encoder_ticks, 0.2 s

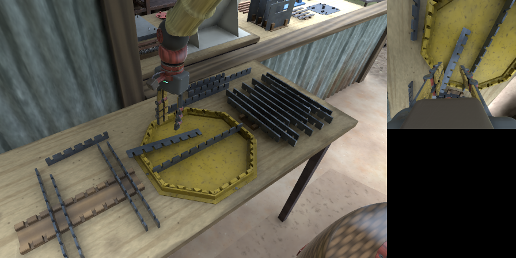R joints -6 41 29 68 8 45 64, 704 100 106, -4 10 -99, -90 -43 0, 46. Torso joints 381. Base. Camera 141 358 662, 61 -38 -69, -50 -86 3
1980,2513,2373,2818,2142,2556,2779,46,381,0,0,2048

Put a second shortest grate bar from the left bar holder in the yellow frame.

1981,2501,2379,2833,2156,2539,2874,46,381,0,0,2048
